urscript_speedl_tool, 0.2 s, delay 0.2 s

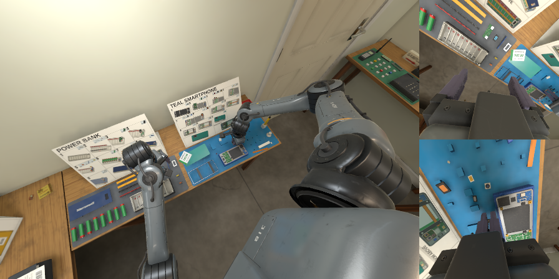R 152 865 367, 0 100 1, 38 1 -92, 8. L -219 660 151, 0 100 0, 62 0 79, 94. Base. Head -52 66. Camera 902, 0 91 41, 100 0 0

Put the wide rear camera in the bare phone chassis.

speedl(in_tool([-0.041, 0.034, -0.014, -0.04, 0.00, 1.76]), a=5) # right
rq_move(236) # right
speedl(in_tool([0.000, 0.000, 0.000, 0.00, 0.00, 0.00]), a=5) # left
rq_move(0) # left
set_base([0.000, 0.000, 0.00])
set_head([0.00, 0.00])
